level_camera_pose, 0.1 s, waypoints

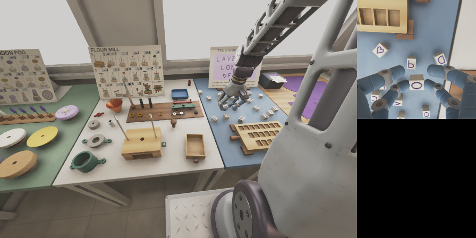R 252 412 461, 0 100 0, -99 0 -17, 33, tips 18 -25 131, 18 24 131, -18 20 147, -18 -20 148. Base. Camera 489, 0 73 68, 100 0 0
R563603365500600500401500483033t500500500i500500500m500500500r500500500 B500500500

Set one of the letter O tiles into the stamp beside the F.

R577603346498600498412499548033m500494499r500506499
